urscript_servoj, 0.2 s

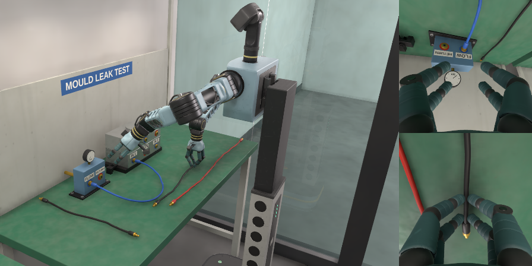R joints 52 22 -104 100 48 -72 89, 299 -30 28, 0 0 -100, 100 1 0, 3, tips 19 -8 133, 19 11 133, -19 11 132, -19 -10 133. L joints 59 91 -90 124 27 -49 -12, 457 421 207, 60 22 -77, -28 96 5, 45, tips 18 31 131, 19 -31 131, -19 -31 131, -19 30 131. Torso joints 902. Base. Camera -482 1637 948, 39 -84 -38, -90 -44 7
servoj([0.9004, 0.3905, -1.8115, 1.7492, 0.8318, -1.2550, 1.5471]) # right
rq_move(249) # right
set_thumb([0.019, -0.008, 0.133]) # right
set_index([0.019, 0.011, 0.133]) # right
set_middle([-0.019, 0.011, 0.132]) # right
set_ring([-0.019, -0.010, 0.133]) # right
servoj([1.0243, 1.5940, -1.5698, 2.1607, 0.4718, -0.8574, -0.2159]) # left
rq_move(152) # left
set_thumb([0.018, 0.031, 0.131]) # left
set_index([0.019, -0.031, 0.131]) # left
set_middle([-0.019, -0.031, 0.131]) # left
set_ring([-0.019, 0.030, 0.131]) # left
set_torso([0.902])
set_base([0.000, 0.000, 0.0000])

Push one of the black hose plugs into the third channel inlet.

servoj([0.9631, 0.4023, -1.8100, 1.7821, 0.8914, -1.2726, 1.4013]) # right
rq_move(255) # right
set_thumb([0.019, 0.029, 0.104]) # right
set_index([0.019, -0.039, 0.087]) # right
set_middle([-0.019, -0.037, 0.088]) # right
set_ring([-0.019, 0.039, 0.087]) # right
servoj([1.0241, 1.5952, -1.5701, 2.1618, 0.4708, -0.8570, -0.2146]) # left
set_base([0.000, 0.000, -0.0001])
